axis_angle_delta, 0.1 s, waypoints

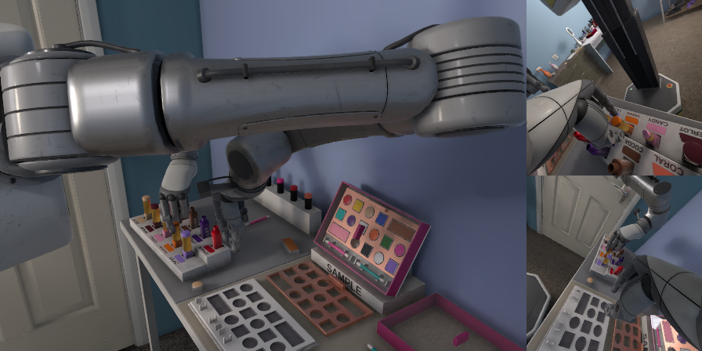R 404 -96 162, 0 0 -100, 37 93 0, 14, tips 15 30 134, 16 72 136, 7 47 80, -11 43 71. L 451 159 83, 0 0 -100, 78 63 0, 16, tips 15 -28 134, 17 -74 135, 7 -47 75, -11 -43 67. Camera -79 -683 614, 64 66 -39, 71 -71 -3

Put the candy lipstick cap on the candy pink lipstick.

right position: 0.1 0.0 0.1; rotation: 0.18 -0.97 0.17 0.1; gripper: 1.4; thumb: 0.0 0.0 0.0; index: -0.1 -0.2 0.0; middle: 0.0 0.0 0.0; ring: 0.0 0.0 0.0
left position: 0.0 0.0 0.4; rotation: -0.03 -0.36 -0.93 0.5; gripper: 1.9; thumb: 0.0 0.3 0.0; index: 0.0 -0.2 0.0; middle: -0.1 0.0 0.4; ring: 0.0 0.0 0.3
